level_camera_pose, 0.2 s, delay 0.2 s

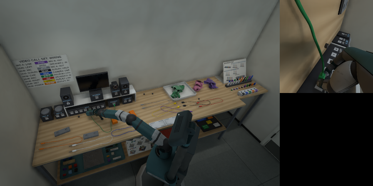R -496 1235 1102, -29 49 82, -94 2 -34, 2, tips 17 35 124, 16 58 125, 6 45 63. Base. Camera 1282, 2 66 75, 100 -3 0
R376809526471549582406502466002t500500500i500500500m500500500 B500500500

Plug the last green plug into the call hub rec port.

R376809527472549583406502467000t503530486i506472485
